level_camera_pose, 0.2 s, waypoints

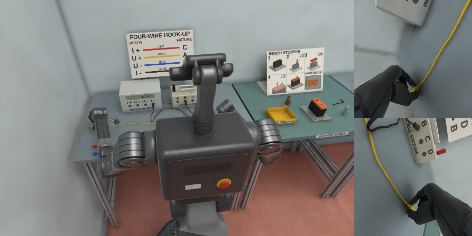R 286 877 1036, 47 87 17, -35 0 94, 1, tips 15 34 124, 16 57 125, 7 43 72, -10 40 64, -21 39 57. L -513 877 974, -53 84 -4, 8 1 -100, 0, tips 15 -35 124, 16 -57 126, 6 -43 71, -10 -40 63, -21 -40 57. Base. Camera 892, -1 65 76, 100 2 0
R571719509547587517465500594001t500500500i500500500m500500500r500500500l500500500 L372719493447584496508501400000t500500500i500500500m500500500r500500500l500500500 B500500500

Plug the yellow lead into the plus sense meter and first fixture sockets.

R571719509547587517465500594000t502514495i503487495m500500497r500500497l501500498 L372720493447585496508500400000t502484495i503516494m500500498r500500498l500501499
